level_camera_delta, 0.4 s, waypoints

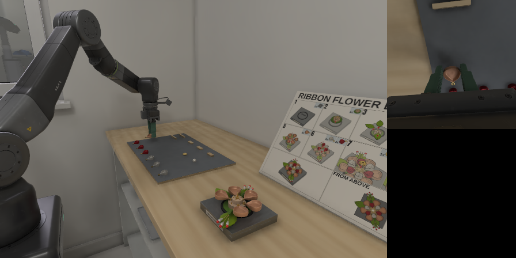R -198 302 1016, 0 100 0, 46 0 -89, 32. Base. Camera 346, 0 27 96, 100 1 0

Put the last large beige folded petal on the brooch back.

R526461442500536500497 B500500500
